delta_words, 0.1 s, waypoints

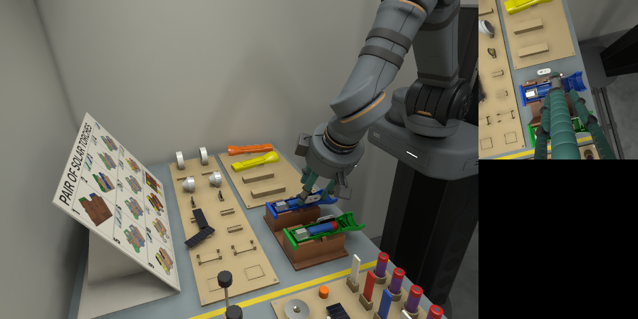R 146 434 622, -13 88 46, 70 -25 67, 54. Base. Camera 1324, -3 48 88, 100 6 0

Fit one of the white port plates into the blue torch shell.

R down 4 away 1 tipnear 1 ccw 1 close 5 B500501500
